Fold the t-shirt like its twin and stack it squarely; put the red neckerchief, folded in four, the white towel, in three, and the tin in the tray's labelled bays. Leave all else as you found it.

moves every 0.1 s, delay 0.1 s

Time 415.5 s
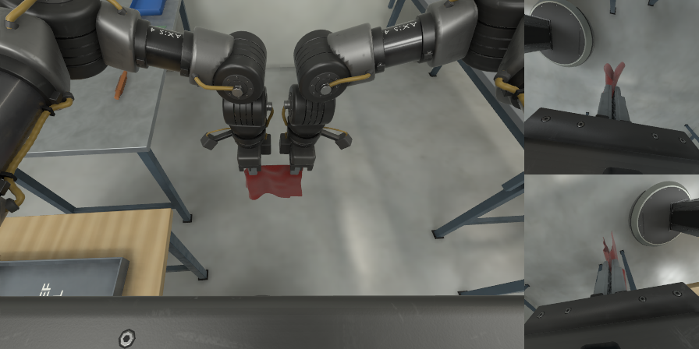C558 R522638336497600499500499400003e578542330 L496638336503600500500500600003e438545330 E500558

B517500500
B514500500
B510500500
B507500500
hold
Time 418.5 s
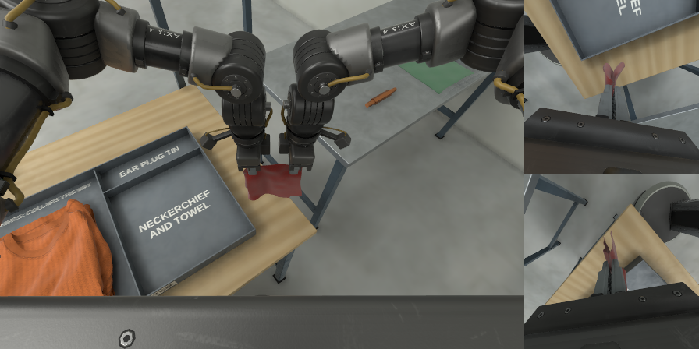C558 R521638336497600499501499400003e581542327 L495638336503600500500500600003e441545332 E500558

B512501575
B512501572
B511501569
B511501565
B510501560
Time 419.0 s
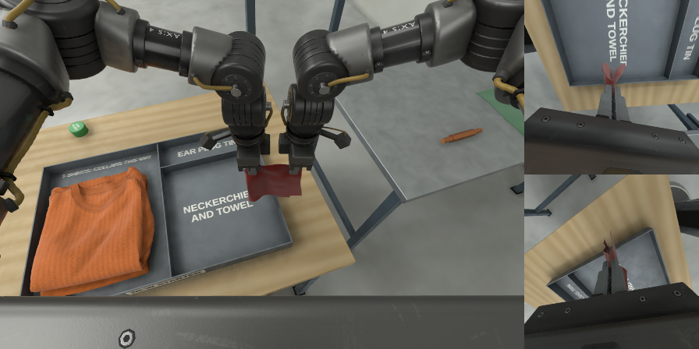C558 R521638336497600499501499400003e577542330 L496638336503600500500500600003e438545330 E500558

B509501556
B508501549
L501499499 B507500544
B506500539
B505500533
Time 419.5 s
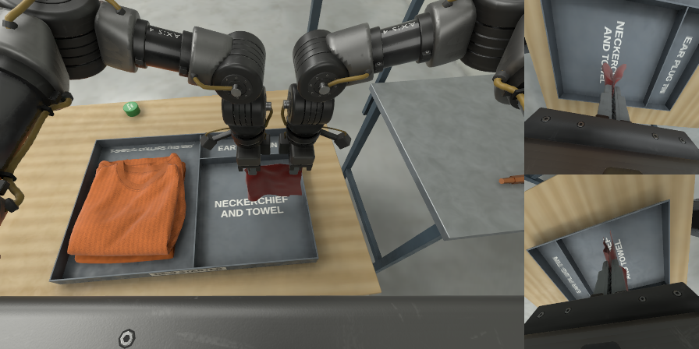C558 R521638336497600499501499400003e579542329 L496638336503600500500500600003e440545331 E500558

R501500499 B504500528
B503500521
B503500514
R502499499 L502500500 B501500507
L502500500
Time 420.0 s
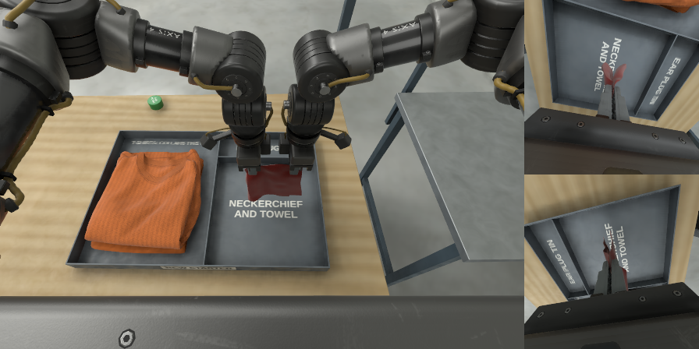C558 R522638336497600499501499400003e578542330 L496638336503600500500500600003e439545330 E500558

hold
hold
hold
hold
hold
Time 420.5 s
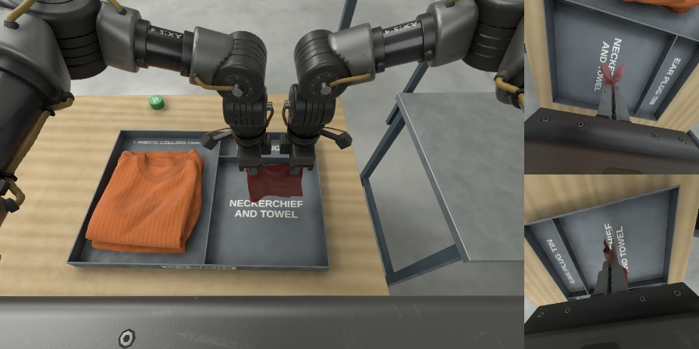C558 R522638336497600499501499400003e578542330 L496638336503600500500500600003e438545330 E500558

hold
hold
hold
hold
hold
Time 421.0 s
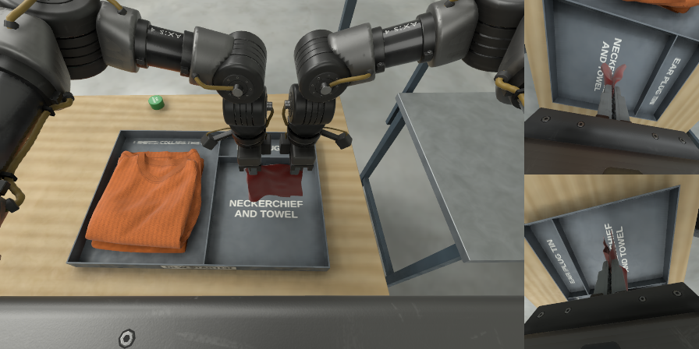C558 R522638336497600499501499400003e578542330 L496638336503600500500500600003e438545330 E500558

hold
hold
hold
hold
R501500503 L501500503
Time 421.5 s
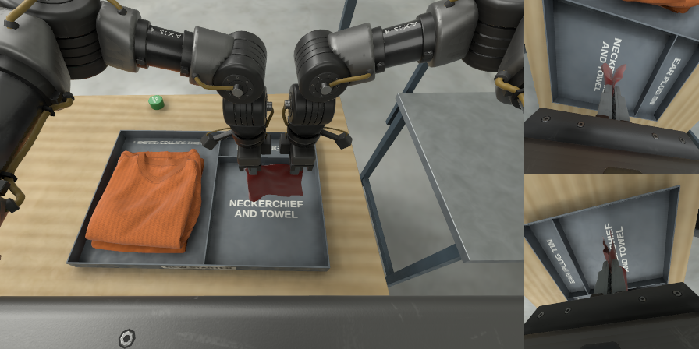C558 R522638336497600499501499400003e578542330 L496638336503600500500500600003e438545331 E500558

R502500506501500500500 L502500506501500500500
R504500509502500500500 L504500509502500500500
R505500512503500500500 L505500512503500500500
R507500515504500500500 L506500515504500500500
R507500517504500500500 L507500518504500500500
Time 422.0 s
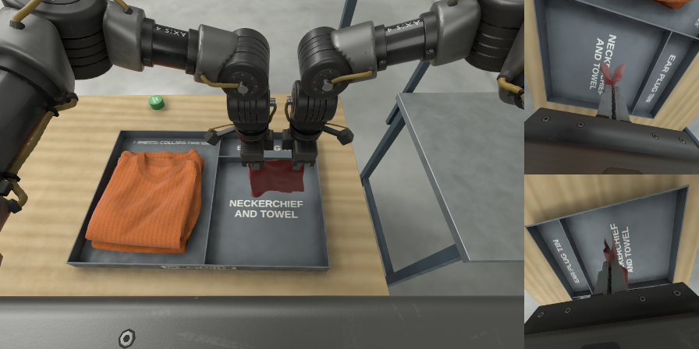C558 R524638342497600504501504400003e579542330 L498638342503600505500495600003e441545330 E500558

R507500519504500500500 L507499519504500500500
R507500519504500500500 L507499519504500500500
R508500519505501500500 L507500519504500500500
R508500519505501500500 L508500519504500500500
R507500519504500500500 L508500519504500500500
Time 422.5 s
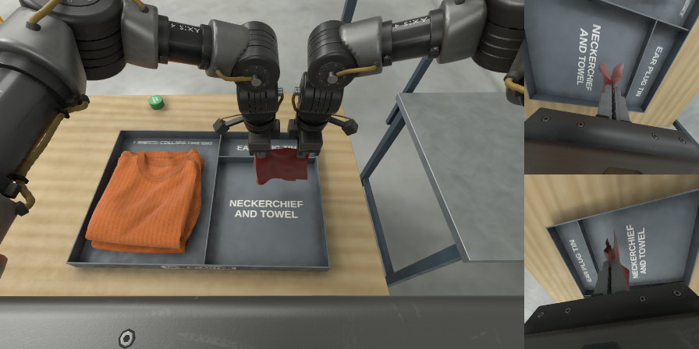C558 R528638352497599511500511401003e582542330 L502638353503599511501489599003e446545330 E500558

R507500518504500500500 L507500519504500500500
R507499518504500500500 L507500518504500500500
R507499519504500500500e503496499 L507499519505500500500
R507500519504500500500 L507499519505500500500
R508500519505501500500 L507499519504500500500
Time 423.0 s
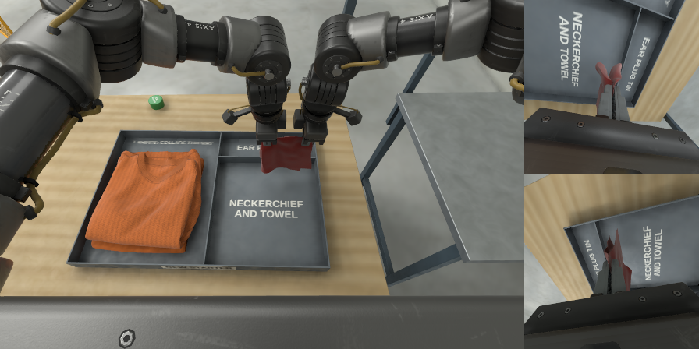C558 R531638361497598517500517401003e583541329 L506638362503598518501482598003e451546329 E500558

R508499519505501500500 L507500519504500500500
R507500518504500500500 L508500518504500500500
R506502518504500499500 L506501519504500500500e510500498
R505503519505500500500 L505503519505500500500e510501498
R502505519505500500500 L502505519505500500500
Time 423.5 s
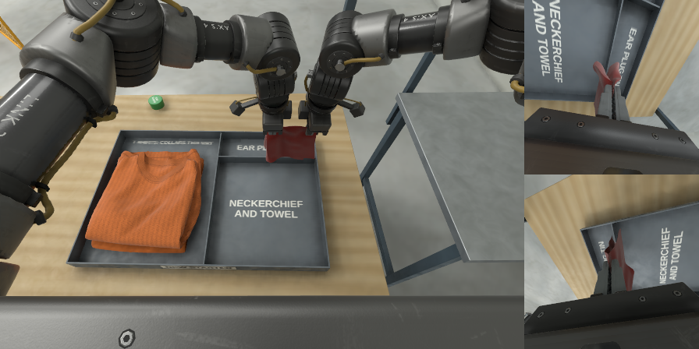C558 R535639371497597525499525403003e584543329 L509639372503597525501475597003e457547328 E500558

R501507518505500500500 L501507518505500500500
R500508519506500500500 L500508518505500500500
R500507518506500500500 L500508518506500500500
R500509516506500500500 L500509516506500500500
R500510513505500500500 L501511513505500499500
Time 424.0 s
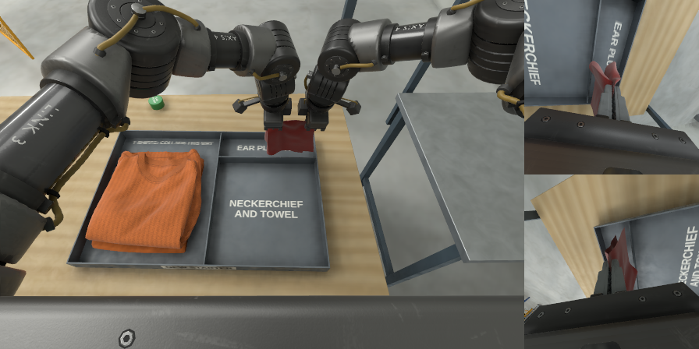C558 R535643381497594534499534406003e583547330 L509643381503594534501466594003e461552327 E500558

R500513508505500500500 L500513508505500500500
R500516503505500500500 L500515503505500500500
R500517498505500500500 L500517498505500500500
R500516495505500500500 L500516496505500500500e493515500
R500513492504500500500 L499514492504500500500e492515501
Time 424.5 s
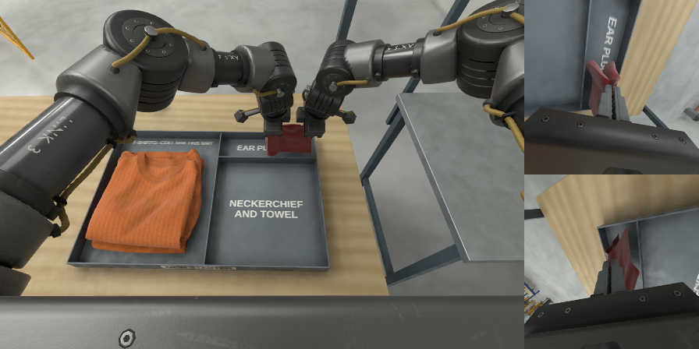C558 R535652382497591542499542409003e583554330 L509652382503591542501458591003e460559327 E500558

R500511488503500500500e503504500 L499511488503500500500e492511501
R500510484502500500500 L499510485502500500500e494506501
R499508483502500500500 L500508484502500499500e494503501
R500508482502500500500 L500508482502500500500
R500507483502500500500 L500508482502500500500
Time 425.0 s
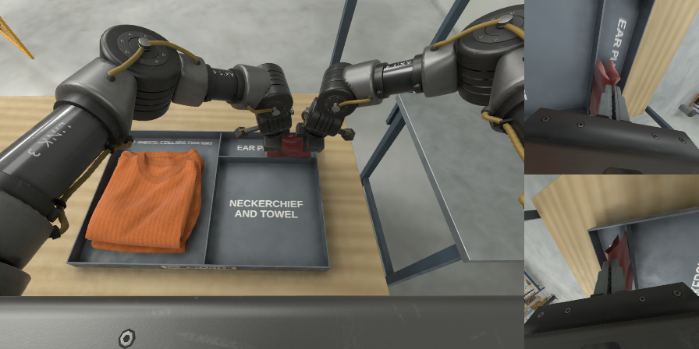C558 R535657374497589546499546411003e585556329 L509657374503589546501454589003e457562328 E500558

R500508483502500500500 L500508482502500500500
R500508483502500499500 L499508483502500500500
R500509483503500499500 L499508483502500500500
R499509483 L499509483502500500500
R500509483502500500500 L500509483502500500500
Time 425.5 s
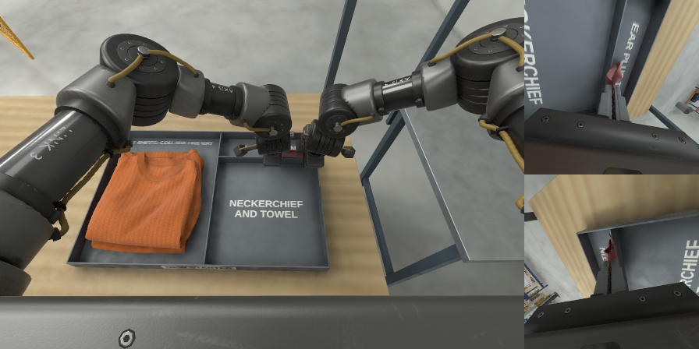C558 R535661365498587549499549413003e586560329 L509661366504587549501451587003e456565328 E500558

R500510484 L500510484
R500511485 L500511484
R499511485e497509499 L500512485
R499512484e498510499 L500513485
R500513485e502515497 L499512485e504507498
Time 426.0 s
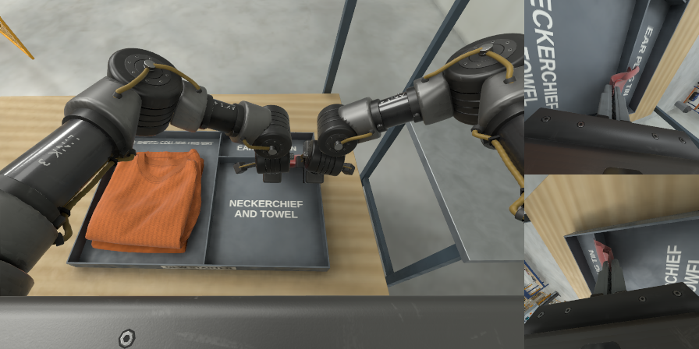C558 R535666357498587550499550413003e585565328 L509667358504587550501450587003e456570327 E500558

R500513485e507520495 L499512485
R500513485 L500513485
R500513486 L501514486
R500514487501500500500 L500514487e499517496
R499515487 L499515487e496521495
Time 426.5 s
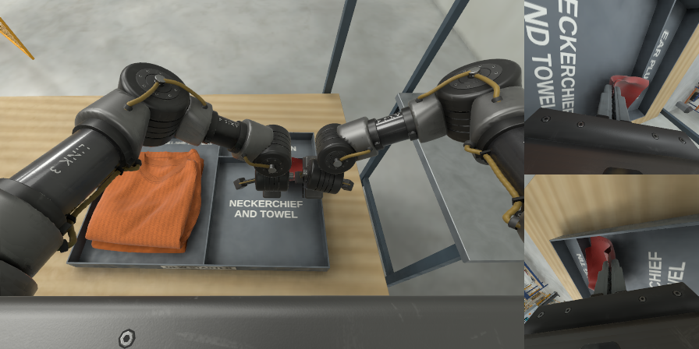C558 R535674350498587550499550413003e586574326 L509673350503587550501450587003e457576325 E500558

R499515487 L499515487e497521494
R499515487 L499515488501500500500e500515495
R500514488 L499515487
R500513489 L500512488
R500510491e505514494 L501510490
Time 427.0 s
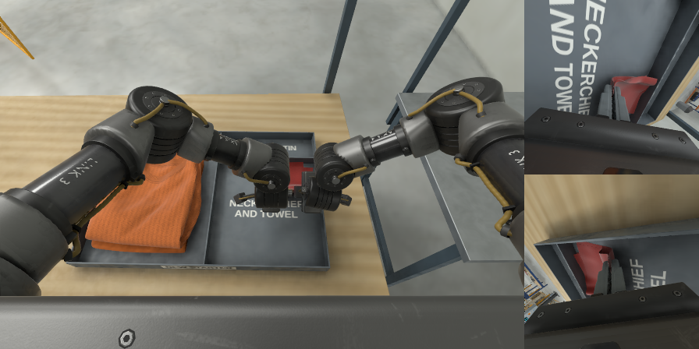C558 R534681344498586550499550414003e585581325 L509681344503586550501450586003e457584322 E500558

R500508492e507514493 L500508493
R501505494e507511494 L500506494
R500503496
R500501499
hold
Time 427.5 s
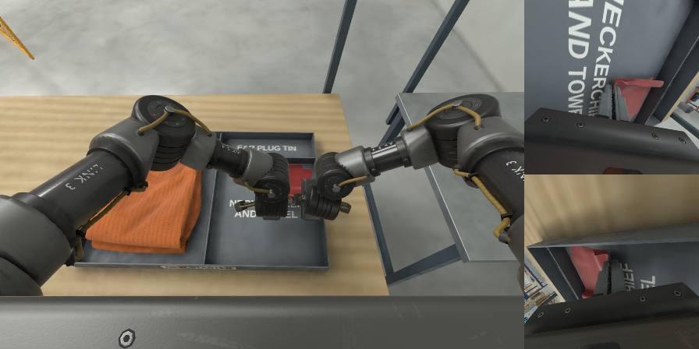C558 R534684341498586550499550414003e588585322 L509684342504586550501450586003e457586321 E500558

hold
R500500500499500500510 L499500500500500500510
hold
hold
hold
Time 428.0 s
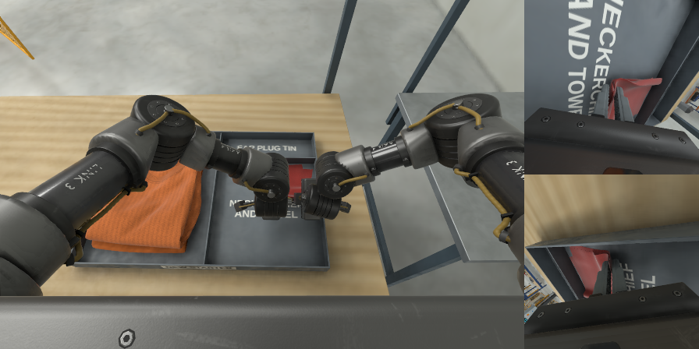C558 R534684341498587550499550413013e588585322 L509684341504586550501450586013e457586321 E500558

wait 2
R500500499 L500500499
R500500497 L500500497
R500500494 L500500495
R499500493 L500500493
R499500492 L500500491
